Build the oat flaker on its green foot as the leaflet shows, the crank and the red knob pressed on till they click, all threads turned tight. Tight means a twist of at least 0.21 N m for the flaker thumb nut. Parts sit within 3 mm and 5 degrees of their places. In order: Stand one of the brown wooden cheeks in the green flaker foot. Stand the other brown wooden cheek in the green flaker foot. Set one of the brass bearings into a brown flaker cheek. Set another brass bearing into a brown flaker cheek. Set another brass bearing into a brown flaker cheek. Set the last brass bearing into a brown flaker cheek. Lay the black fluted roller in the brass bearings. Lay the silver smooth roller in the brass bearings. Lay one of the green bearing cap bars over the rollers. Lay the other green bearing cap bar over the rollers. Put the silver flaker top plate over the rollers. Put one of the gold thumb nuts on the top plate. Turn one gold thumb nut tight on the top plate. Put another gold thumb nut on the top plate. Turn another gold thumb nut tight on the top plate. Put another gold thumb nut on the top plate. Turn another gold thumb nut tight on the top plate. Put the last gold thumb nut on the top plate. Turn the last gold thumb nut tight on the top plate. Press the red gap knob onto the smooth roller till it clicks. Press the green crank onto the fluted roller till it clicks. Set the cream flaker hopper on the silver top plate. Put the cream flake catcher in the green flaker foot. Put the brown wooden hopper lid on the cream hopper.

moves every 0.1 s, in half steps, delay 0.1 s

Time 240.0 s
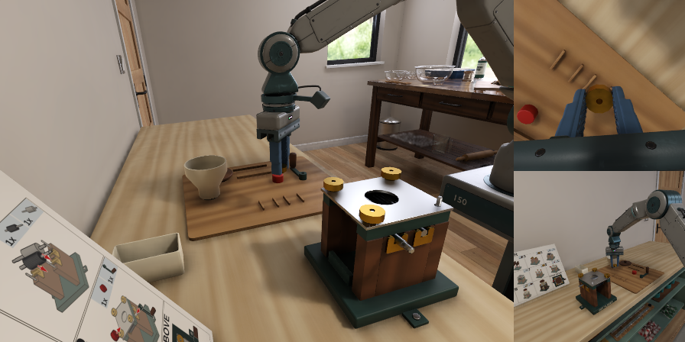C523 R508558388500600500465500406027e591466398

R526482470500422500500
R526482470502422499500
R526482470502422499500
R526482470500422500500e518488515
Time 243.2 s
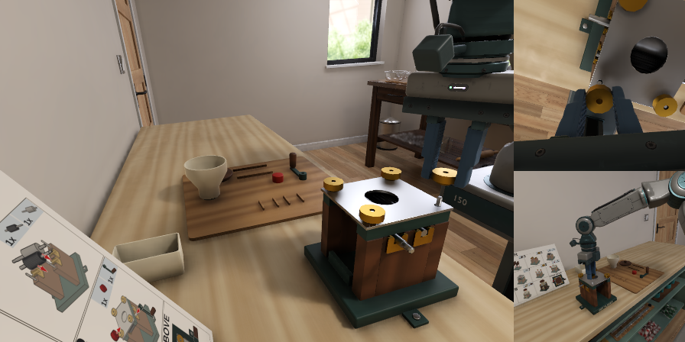C523 R556541332501600500435501576027e603458403

R500500500
hold
R500504500502496499500
R499508503502486499500
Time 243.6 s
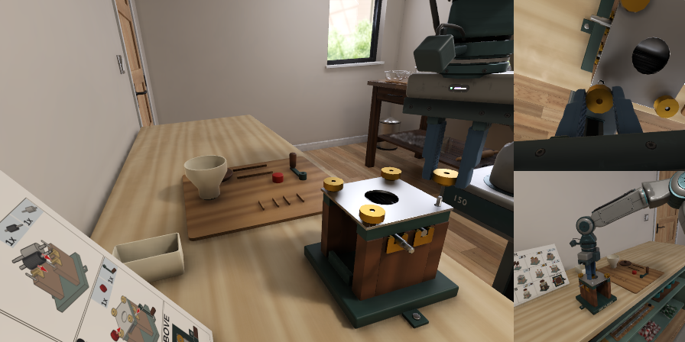C523 R556541332501600500435501576027e603458403

R498514501500476500500e481512511
R500518500500472500500e470520520
R500520500500476500500e467524522
R500522500e473520517
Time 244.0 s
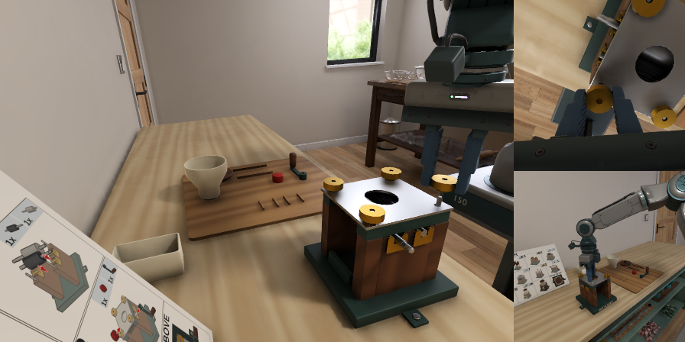C523 R556545332502600501424501564027e597462406

R500520500500496500500e479516512
R500518500e481514511
R500512500e486512508
R500506500
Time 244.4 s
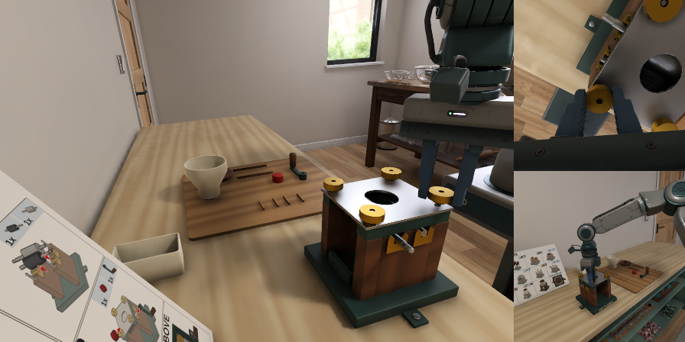C523 R556548332502600501421501562027e593464408

hold
hold
R500506500500538500500
R500506500500578500500
